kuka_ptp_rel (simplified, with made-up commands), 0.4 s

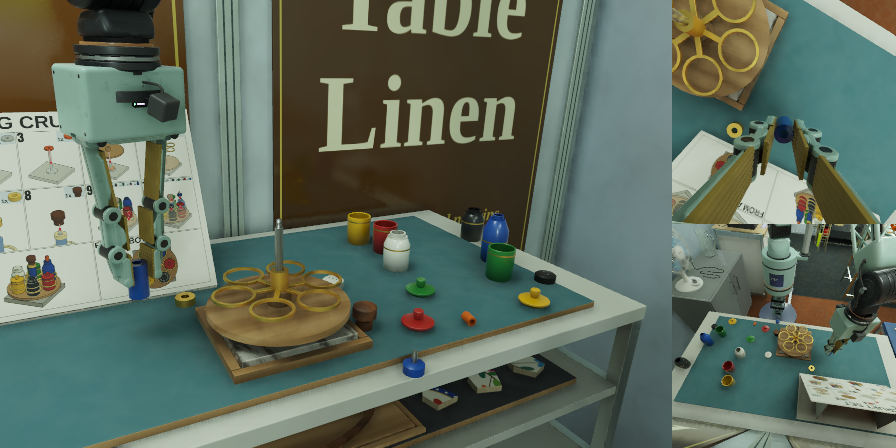R joints -25 46 85 0 49 5, 836 379 117, 1 0 -100, -34 94 0, 25. Torso joints 161. Camera 174 451 381, 83 -45 -32, -47 -88 3

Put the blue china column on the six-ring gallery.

PTP_REL {A1 2.57, A2 -6.54, A3 3.65, A4 0.03, A5 2.90, A6 -2.59}
GRIP(21.0)
